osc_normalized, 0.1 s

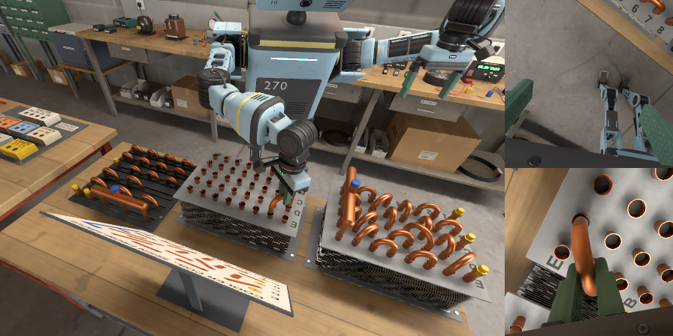R 602 -68 202, 0 0 -100, -92 -39 0, 14. L 409 331 440, 0 0 -100, 0 -100 0, 110. Base. Camera 1027 -199 705, -74 6 -67, 4 100 5

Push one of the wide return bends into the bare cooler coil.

[0.001, 0.002, -0.021, 0.000, 0.000, 0.000, 1.00, 0.000, 0.000, 0.000, 0.000, 0.000, 0.000, -1.00, 0.000, 0.000, 0.000]
